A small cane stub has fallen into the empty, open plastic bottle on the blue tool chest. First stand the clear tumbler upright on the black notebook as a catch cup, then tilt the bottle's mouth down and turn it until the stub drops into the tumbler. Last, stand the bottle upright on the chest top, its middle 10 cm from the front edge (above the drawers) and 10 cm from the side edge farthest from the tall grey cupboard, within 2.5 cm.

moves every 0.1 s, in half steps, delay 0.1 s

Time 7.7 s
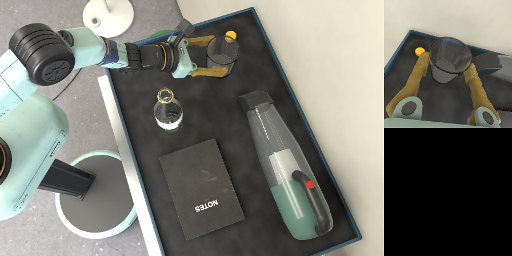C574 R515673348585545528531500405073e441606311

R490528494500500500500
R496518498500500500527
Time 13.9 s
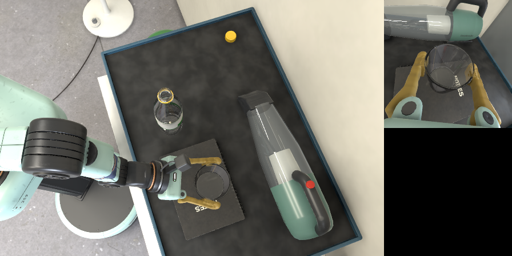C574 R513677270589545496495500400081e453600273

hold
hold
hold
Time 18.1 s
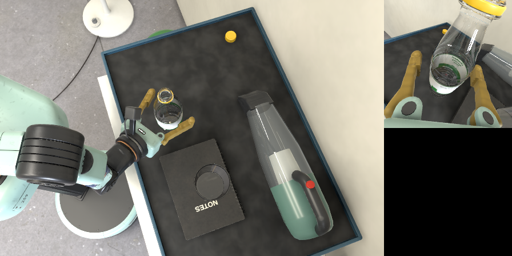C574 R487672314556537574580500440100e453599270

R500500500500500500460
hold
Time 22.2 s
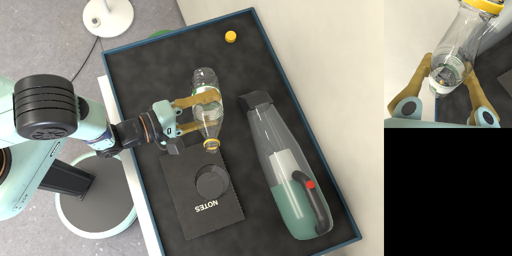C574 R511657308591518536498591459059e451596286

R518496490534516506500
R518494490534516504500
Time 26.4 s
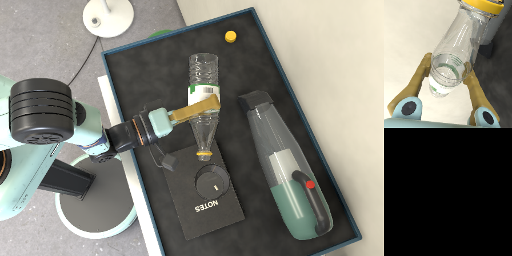C574 R508651308591510540484598513059e450594283

R474512528470480492500
R476510528470480490500
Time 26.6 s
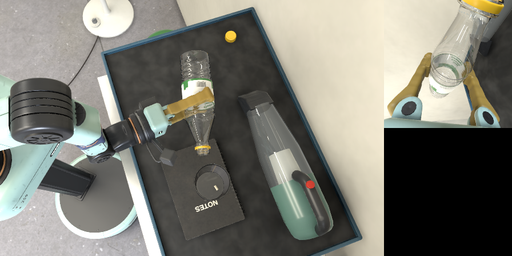C574 R505652311588512545486599501059e450594284

R476510528472478488500
R476510528472478488500
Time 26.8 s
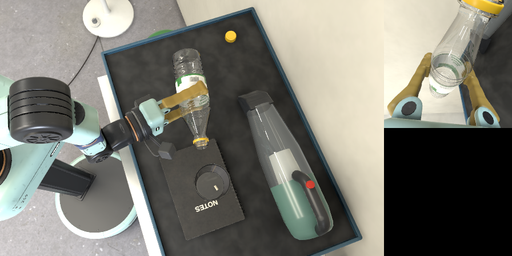C574 R503653314585514550491599488059e450594284

R476510528472478488500
R476510528474478488500
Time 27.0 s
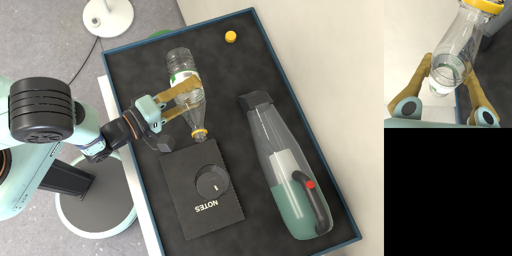C574 R501654316583515554495598480059e450594284

R476510526474478486500
R476510526474478486500
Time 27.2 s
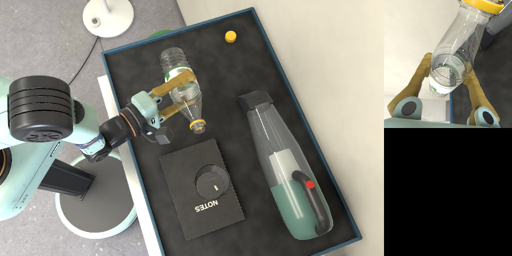C574 R498655319579517559502595470059e450594284

R476510526474478484500
R476508526476478484500
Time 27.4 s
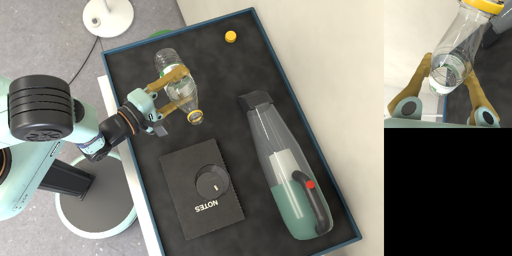C574 R496656322575519564510592461059e450594285

R476508526476476484500
R476508526476476484500
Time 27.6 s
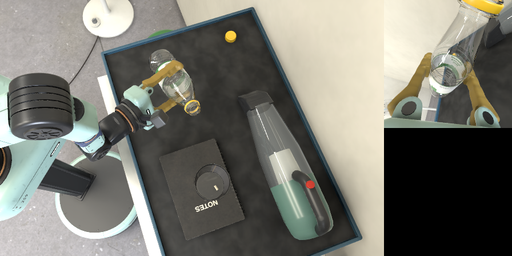C574 R492658326570521569521585452059e450594285

R478508526478476482500
R478508526478476482500
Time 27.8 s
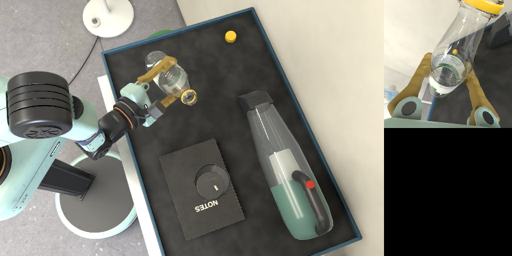C574 R490659329565524572531579447059e449594286

R476508524478476480500
R476506524480476480500
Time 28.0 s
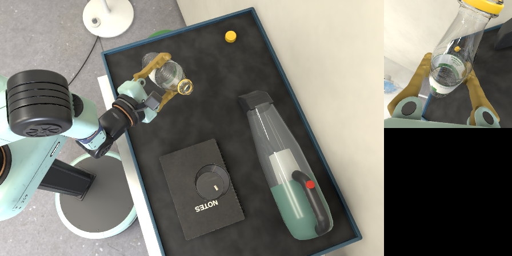C574 R487659332560525576541572444059e449594286

R476506524480476480500
R478506524480476480500
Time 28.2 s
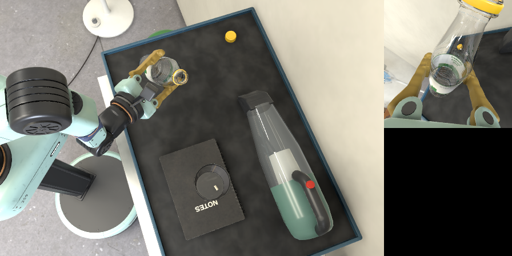C574 R485660334555527579551564443059e449593287

R478504524482476480500
R478506524484476480500
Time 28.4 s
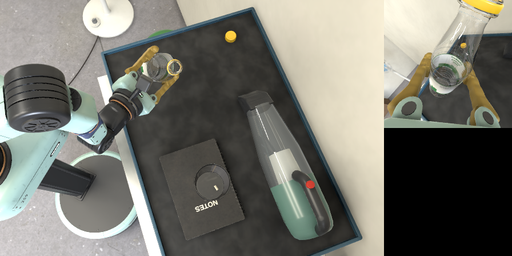C574 R482661337550529582561555443059e449593288

R476506524484476478500
R476508522484474478500
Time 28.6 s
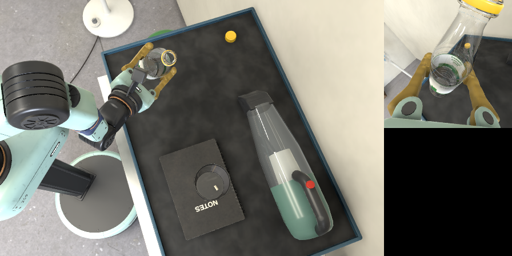C574 R480661340545530584570547446059e448593289

R478508522484474478500
R478510522484476476500
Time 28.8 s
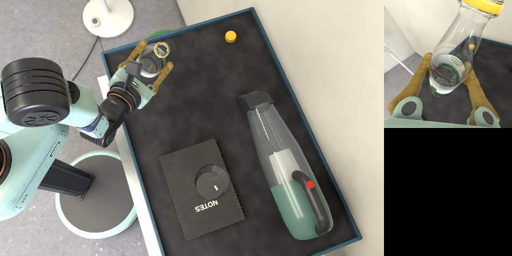C574 R478662342541532586576539449059e448593290

R478512520486476476500
R480516518488476476500
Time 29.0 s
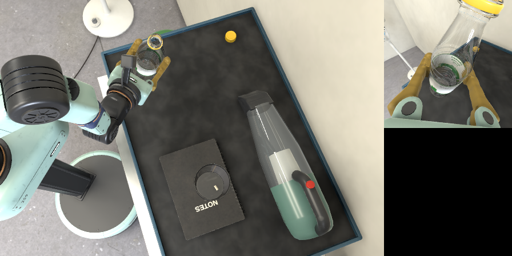C574 R475663345534534588586527456059e448593291

R482518518488478478500
R486522514490482480500
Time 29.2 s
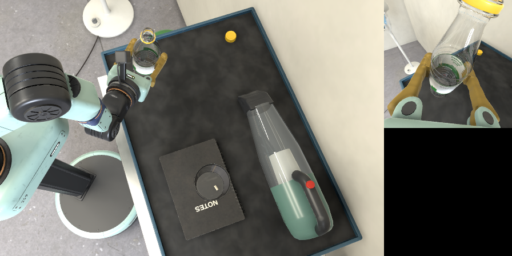C574 R473665347529535589591517463059e448594292

R488524510492484484500
R492524506494490488500
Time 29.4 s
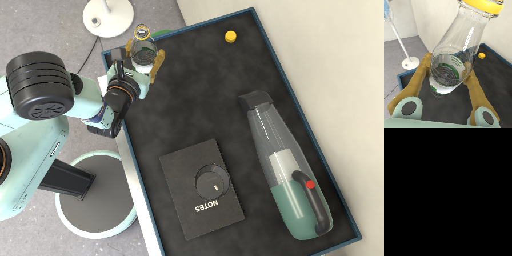C574 R471668349526536589595508469059e448596293

R496522502496494490540
R498514500498498494540
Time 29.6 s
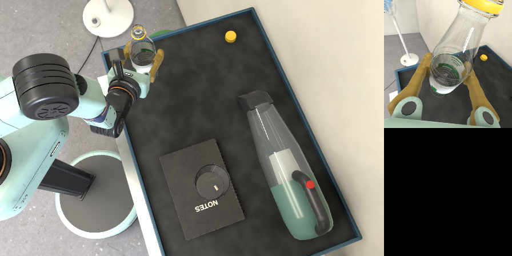C574 R471670350524537590596503473059e449598294

R500504498500500498540
R500500498500500500540
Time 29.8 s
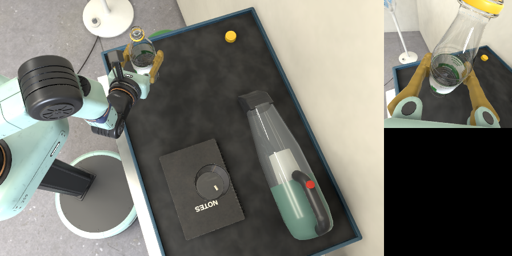C574 R470672350523537590597500475059e449600294

R500500500500500500529
hold
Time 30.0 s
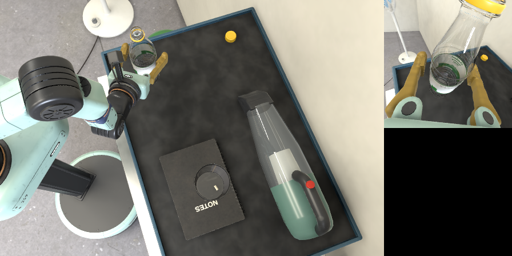C574 R470672349524537590597500475096e450600294

hold
hold
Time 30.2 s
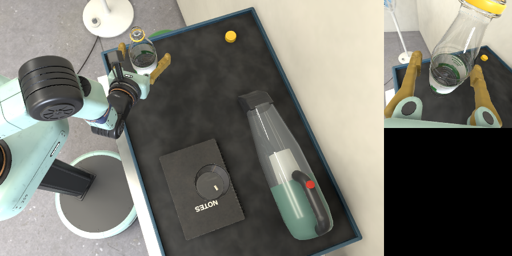C574 R470672350524537590597500475099e450600294

hold
hold
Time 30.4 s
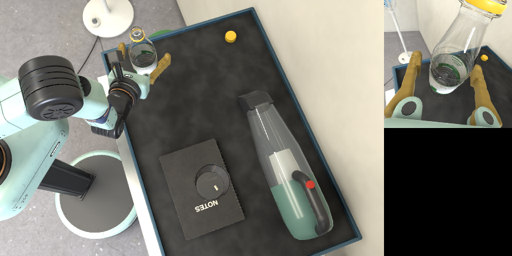C574 R470672350524537590597500475100e450600294

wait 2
R496492484498502502500
R492482466496504502500
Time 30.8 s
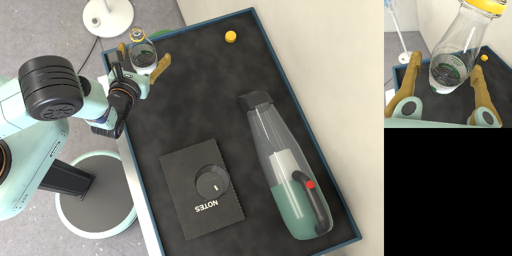C574 R470672350524537590597500474100e450600294

R488474450494508502500
R484470442494510502500
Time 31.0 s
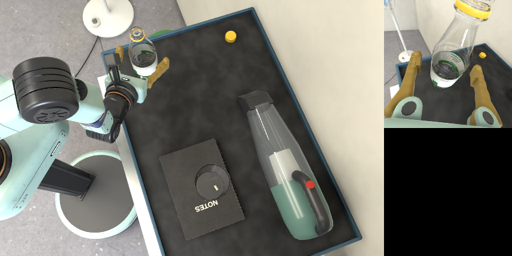C574 R469670345525539588596500472100e449597292

R484470442494510502500
R488472448496508502500
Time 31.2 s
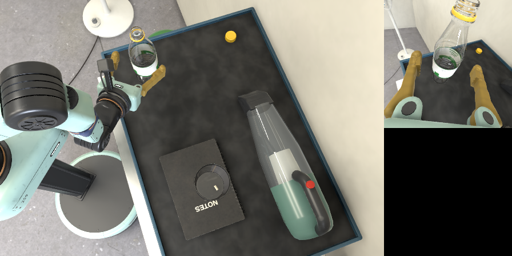C574 R468666338529542586595500468100e448592288

R490478458496508502500
R492482466496506502500
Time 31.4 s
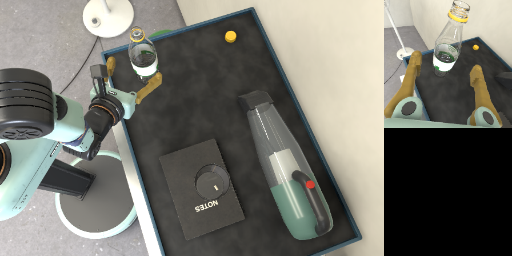C574 R466663333531543585594500465100e447588284

R496490482498504500500
R498496494
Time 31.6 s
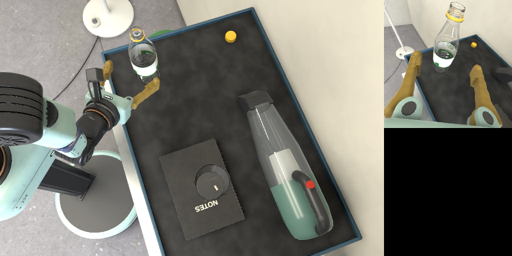C574 R466662330533545583593500463100e445585281

hold
R500500500
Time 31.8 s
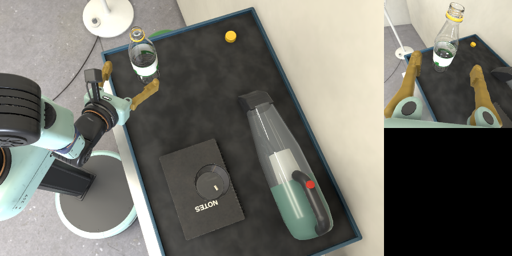C574 R465662329533545583593500463100e445584280

hold
hold
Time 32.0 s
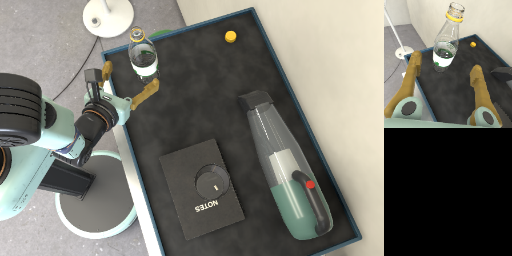C574 R465662330533545583593500463100e445584280

hold
hold
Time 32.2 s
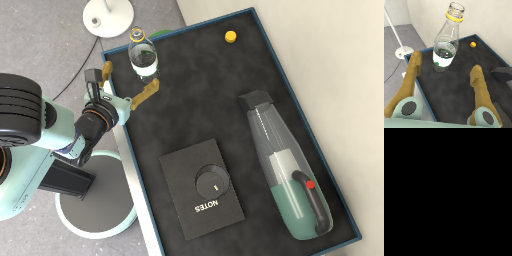C574 R465662329533545583593500463100e445584280

hold
hold
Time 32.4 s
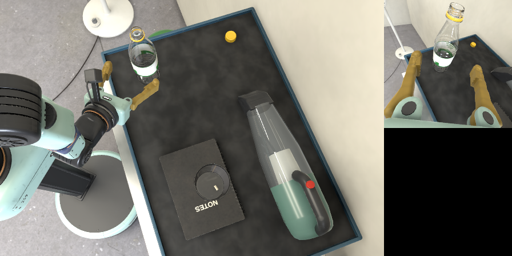C574 R465662329533545583593500463100e445584280

done
